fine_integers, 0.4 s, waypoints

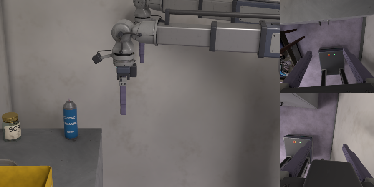R 611 -497 251, 0 0 -100, 0 -100 0, 80. L 687 35 251, 0 0 -100, 0 -100 0, 80. Camera 679 1317 796, -3 -93 -37, -100 3 1
61146,-49697,25108,-31410,1,9,8000,68738,3484,25138,-31409,0,9,8000

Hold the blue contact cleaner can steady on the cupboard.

62113,-49052,25077,-31297,-269,-566,8000,70020,2794,25136,-31663,415,-734,4000
